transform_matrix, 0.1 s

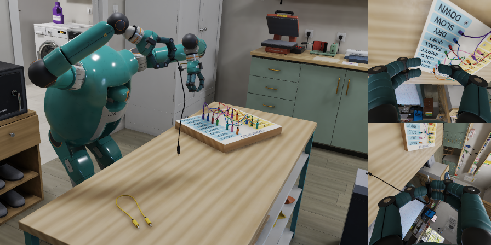R 538 -176 439, 50 69 -53, 9 57 82, 5, tips 0 -13 130, 12 10 131, -12 10 131. L 474 185 225, 25 1 -97, 0 100 1, 29, tips 0 24 130, 12 -23 130, -12 -23 130. Base. Camera 1235 -1336 705, -45 82 -35, 87 49 6
right matrix: -0.862 0.086 0.500 0.538 0.454 0.569 0.685 -0.176 -0.226 0.818 -0.530 0.439; gripper: 0.005; thumb: 0.000 -0.013 0.130; index: 0.012 0.010 0.131; middle: -0.012 0.010 0.131
left matrix: -0.968 0.000 0.250 0.474 0.002 1.000 0.008 0.185 -0.250 0.008 -0.968 0.225; gripper: 0.029; thumb: 0.000 0.024 0.130; index: 0.012 -0.023 0.130; middle: -0.012 -0.023 0.130
base: 0.000 0.000 0.000

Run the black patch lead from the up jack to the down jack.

right matrix: -0.862 0.086 0.500 0.538 0.454 0.570 0.685 -0.176 -0.226 0.817 -0.530 0.439; gripper: 0.000; thumb: 0.000 0.003 0.117; index: 0.012 -0.002 0.124; middle: -0.012 -0.003 0.123
base: -0.003 0.034 0.000
